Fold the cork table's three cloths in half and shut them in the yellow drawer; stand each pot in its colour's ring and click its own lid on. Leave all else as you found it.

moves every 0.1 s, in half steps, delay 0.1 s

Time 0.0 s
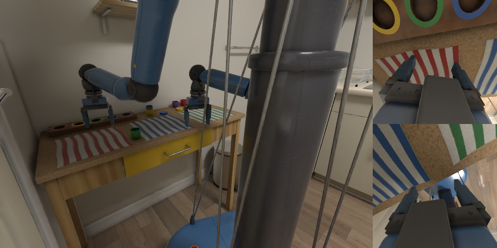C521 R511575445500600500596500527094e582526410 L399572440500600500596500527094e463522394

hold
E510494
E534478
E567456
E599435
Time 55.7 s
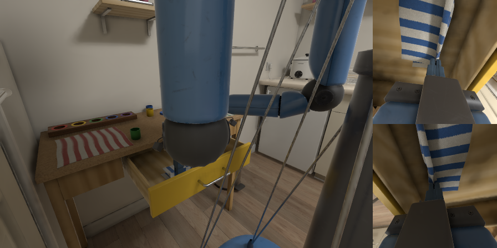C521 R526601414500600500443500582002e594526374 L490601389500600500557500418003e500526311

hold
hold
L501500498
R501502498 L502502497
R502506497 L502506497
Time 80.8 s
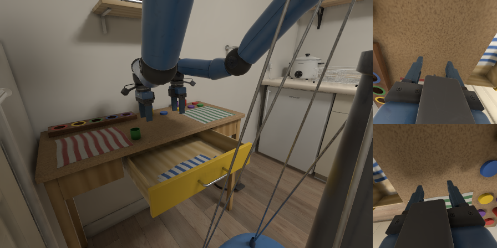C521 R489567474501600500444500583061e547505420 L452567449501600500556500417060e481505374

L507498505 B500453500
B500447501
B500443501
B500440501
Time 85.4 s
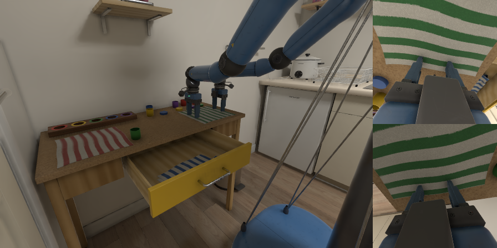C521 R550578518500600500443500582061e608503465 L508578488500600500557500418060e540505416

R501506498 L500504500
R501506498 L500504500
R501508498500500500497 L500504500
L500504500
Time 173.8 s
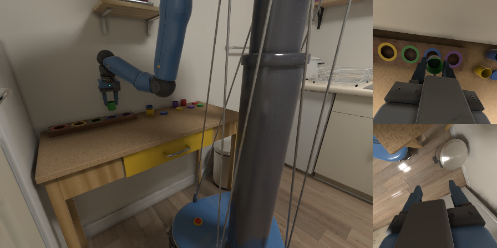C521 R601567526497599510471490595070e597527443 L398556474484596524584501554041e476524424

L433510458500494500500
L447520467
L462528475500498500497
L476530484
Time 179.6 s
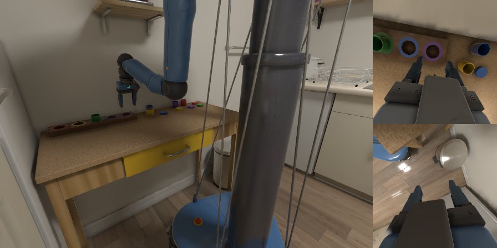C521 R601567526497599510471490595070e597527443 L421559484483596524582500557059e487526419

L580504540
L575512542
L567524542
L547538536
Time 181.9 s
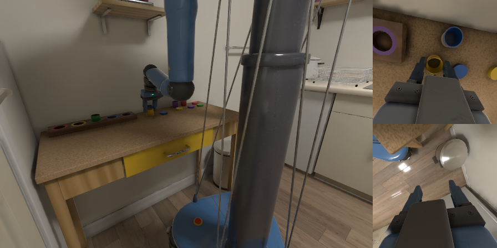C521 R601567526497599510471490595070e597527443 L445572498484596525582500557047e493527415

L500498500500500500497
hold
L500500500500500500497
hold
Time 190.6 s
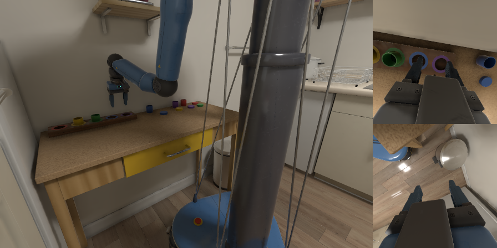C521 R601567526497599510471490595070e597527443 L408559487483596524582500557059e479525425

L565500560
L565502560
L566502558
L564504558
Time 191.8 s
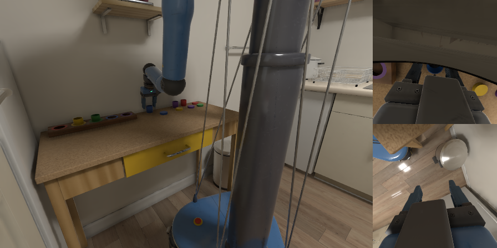C521 R601567526497599510471490595070e597527443 L440572516483596524582500557059e485524431

hold
hold
L499500497500500500497
L499500497500500500497
hold
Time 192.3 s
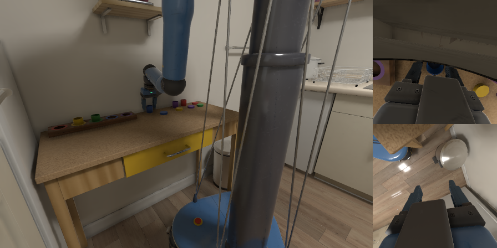C521 R602567526497599510471490595070e597527443 L440573516483596524582500557059e485525431

hold
L500498500500500500497
L500498500500500500497
L499500502500500500497
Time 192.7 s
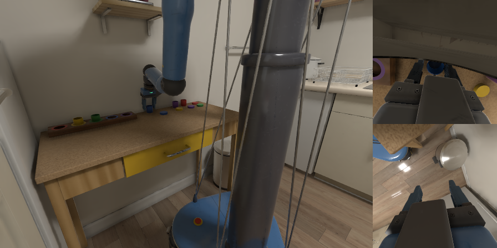C521 R601567526497599510471490595070e597527443 L440573516483596524582500557054e485525431

L500500500500500500497
L500500500500500500497
L500500500500500500497
L500498500500500500497
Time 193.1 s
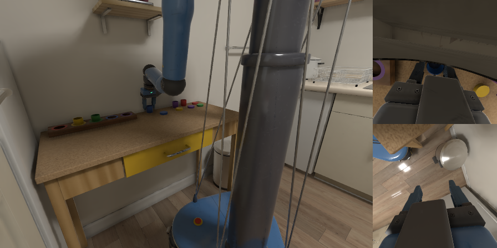C521 R601567526497599510471490595070e597527443 L440573516483596524582500557048e485525431

L500498500500500500497
L500500500500500500497
L500500500500500500497
L500500500500500500497
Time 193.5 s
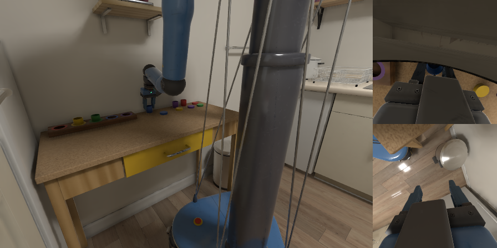C521 R601567526497599510471490595070e597527443 L440573516483596524582500557042e485524431

hold
L500500500500500500497
L500500500500500500497
L500500500500500500497
L500500500500500500497
L500500500500500500497
L501490498500500500497
L503474499500500500497
L499454496500500500497
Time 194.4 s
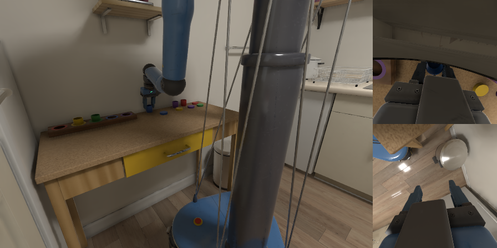C521 R601567526497599510471490595070e597527443 L440571516483596524582500557041e485525431

L497436489500500500497
L489436474500500500497
L478448456500500500497
L465464445500500500497
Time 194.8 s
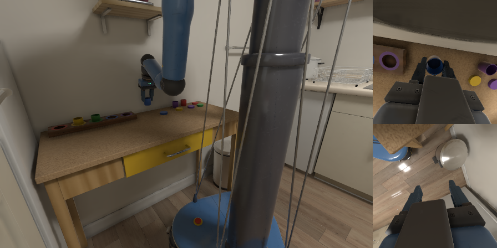C521 R602567526497599510471490595070e597527443 L439558512483596524583500556041e485525431

L453478443500500500497
L444490445498500499497
L439496447498500499497
L437498447499500502497
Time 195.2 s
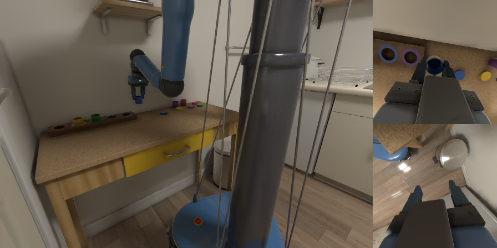C521 R601567526497599510471490595070e597527443 L428554499484596524583500556041e484525427

L437498447499500502497
L437498447500498500497
L437498447500498500497
L436504449
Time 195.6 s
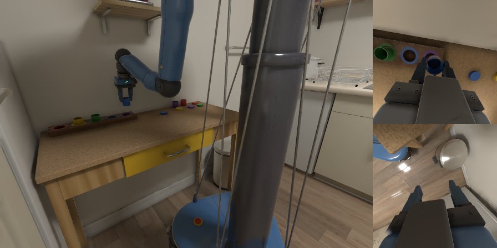C521 R602567526497599510471490595070e597527443 L413554488484596525582500557041e481525425

L438510449
L446520458
L460534469
L473538479
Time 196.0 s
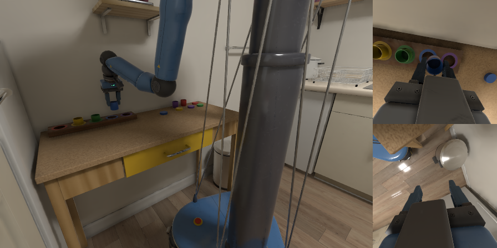C521 R601567526497599510471490595070e597527443 L401557478484596524582500557041e476524424

L487534490
L495524496
hold
hold
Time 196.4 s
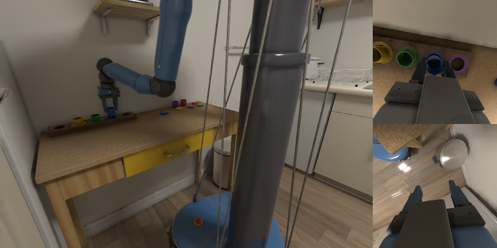C521 R601567526497599510471490595070e597527443 L398564475483596524582500557041e476524423

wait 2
L500500500
L499502502
L499506502
L500508500
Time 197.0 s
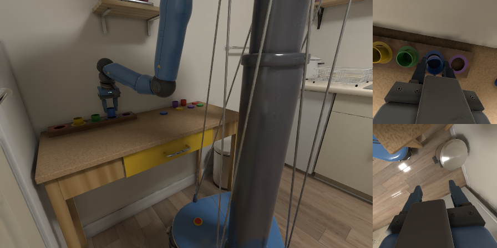C521 R601567526497599510471490595070e597527443 L398564476483596524582500557041e476524423

L500510500
L500510500
L500510500
L500510500
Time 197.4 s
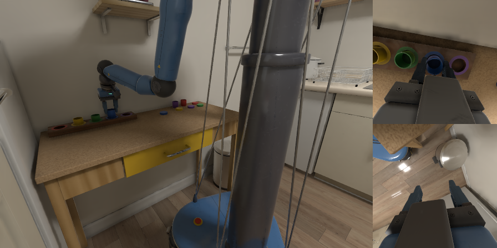C521 R601567526497599510471490595070e597527443 L398566476483596524582500557041e476524423

L501510498
L501510498
L500508500
L500506500
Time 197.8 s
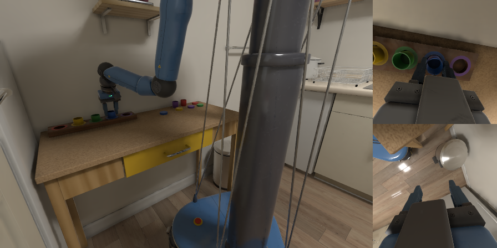C521 R601567526497599510471490595070e597527443 L398569476483596524582500557041e477524423

L500504500
L500504500
L500504500
L500500500
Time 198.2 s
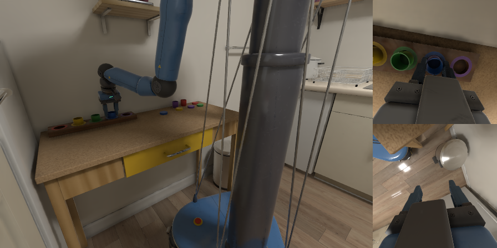C521 R602567526497599510471490595070e597527443 L398570476483596524582500557041e477524423

hold
hold
hold
hold
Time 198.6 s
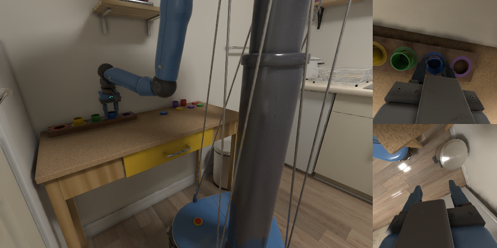C521 R602567526497599510471490595070e597527443 L398570476483596524582500557041e477525423

hold
L500500500500500500515
hold
hold
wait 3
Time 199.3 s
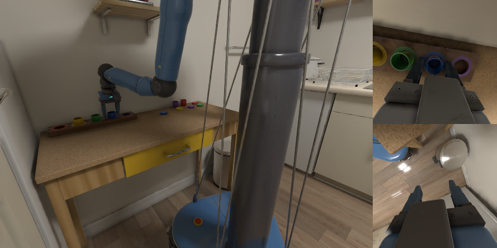C521 R601567526497599510471490595070e597527443 L398570476483596524582500557056e477525423

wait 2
L504480501
L509462505
L529454515
L550454528
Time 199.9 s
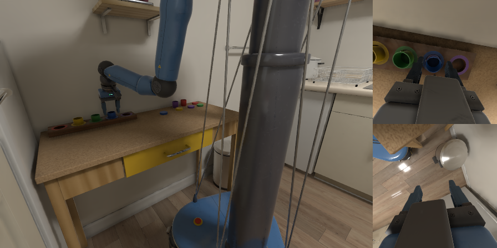C521 R601567526497599510471490595070e597527443 L399566476483596524582500557056e477525423

L565468541
L570488551500500500503
L572498558
L572500558
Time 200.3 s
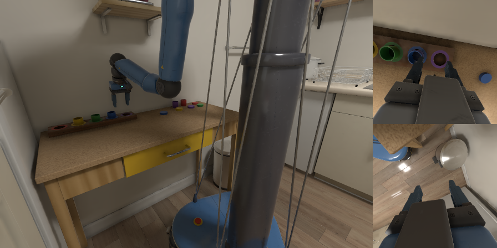C521 R602567526497599510471490595070e597527443 L412559485483596524582500557056e482525423

L574502559
L573502561
L573500561
L572500558
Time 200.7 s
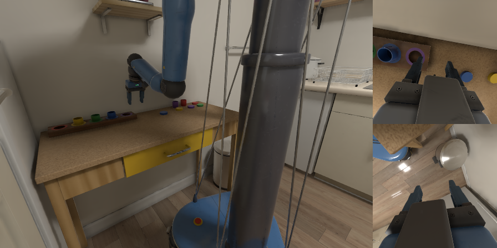C521 R601567526497599510471490595070e597527443 L428559498483596524582501557059e486526424

L572502558
L571502560
L573500561
L574500559
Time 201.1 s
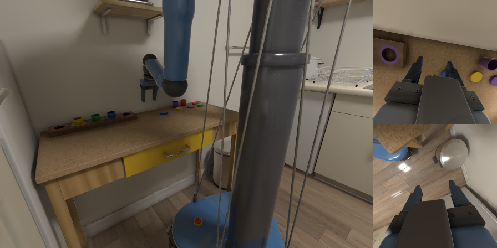C521 R601567526497599510471490595070e597527443 L444559511483596524582501557059e487525428

L572500558
L572500558
L573500561
L572504558
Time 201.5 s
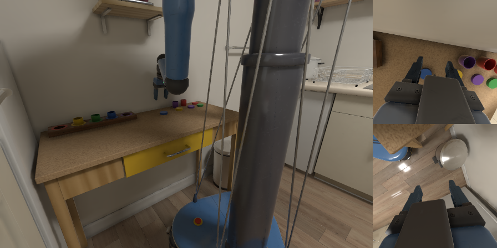C521 R601567526497599510471490595070e597527443 L461560524483596524582501557059e489524435

L568512557
L563520553
L550534543
L533546529
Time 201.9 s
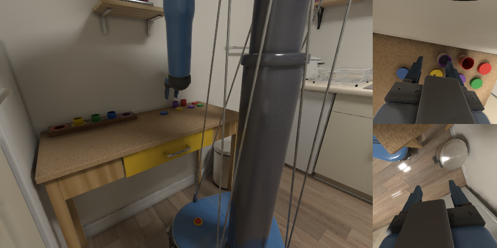C521 R602567526497599510471490595070e597527443 L476562537483596524582501557059e492521445

L516546516
L505536504
L501520498
hold
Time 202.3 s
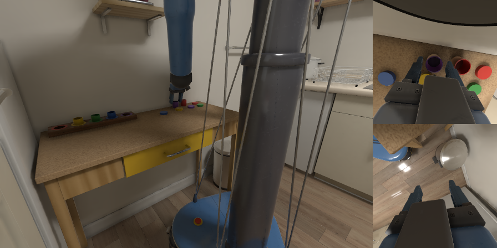C521 R601567526497599510471490595070e597527443 L480572542483596524582500557059e493520448

L500500500
hold
L500500500500502500497
L500498500500502500497
L500498500500500500500
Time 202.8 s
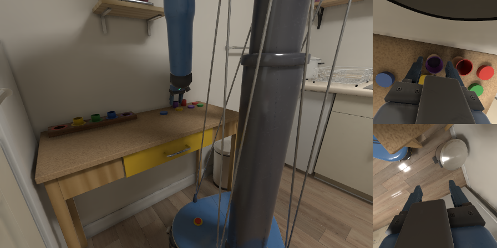C521 R602567526497599510471490595070e597527443 L481573541483596524583500556059e493520447

hold
L500500500500500500497
hold
L500500500500500500497
